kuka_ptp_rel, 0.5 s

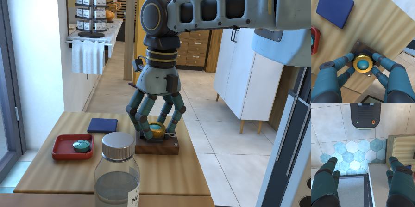R joints 101 26 -85 104 101 -96 -11, 409 -39 184, 0 0 -100, 0 100 0, 112, tips 19 -66 131, 19 66 131, -19 66 131, -19 -66 131. L joints 98 69 -108 115 -92 79 -99, 426 289 45, 0 0 -100, -81 -58 0, 40, tips 19 28 131, 19 -28 131, -19 -28 131, -19 28 131. Torso joints 708. Base. Camera 441 776 299, -2 -92 -38, -100 -1 8

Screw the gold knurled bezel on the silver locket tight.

R: PTP_REL {A1 -0.04, A2 0.01, A3 -0.03, A4 0.03, A5 -0.05, A6 0.04, A7 0.01}
L: PTP_REL {A1 -0.78, A2 0.08, A3 0.84, A4 -0.21, A5 -0.05, A6 0.24, A7 59.44}
L: GRIP(40.5)
